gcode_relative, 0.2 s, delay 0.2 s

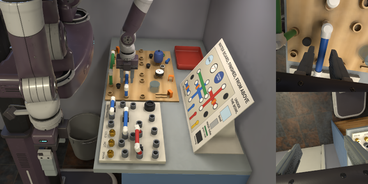R 94 -381 247, 0 0 -100, 0 100 0, 94. L 274 186 70, -1 0 -100, 100 -2 -1, 35. Base. Camera 278 -832 828, 4 77 -63, 100 -2 4

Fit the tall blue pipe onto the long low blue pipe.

T2 G91 G1 X-0.2 Y0.4 Z-0.6 A0.0 B0.0 C0.0 S0.0
